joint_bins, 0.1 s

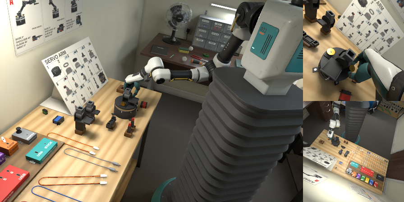R joints -7 19 96 -3 -58 36, 407 -391 96, 0 -3 -100, 89 -46 2, 14, tips 15 26 124, 15 66 125, 7 44 69, -10 41 63, -21 41 56. Torso joints 450. Base. Camera 687 617 758, -32 -77 -55, -95 27 17

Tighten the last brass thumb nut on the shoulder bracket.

128 128 128 128 128 128 39 124 130 128 132 126 128 128 128 128 128 128 128 128 128 128 128 128 128 128
